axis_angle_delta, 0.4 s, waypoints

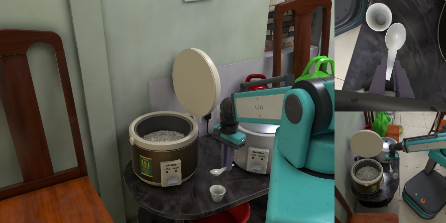R 311 -401 508, 0 0 -100, 86 -51 0, 15. Camera 164 666 1284, 31 -84 -44, -94 -33 -3

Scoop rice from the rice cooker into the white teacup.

position: 6.1 2.4 7.8; rotation: 0.13 -0.04 0.99 18.7; gripper: 0.0
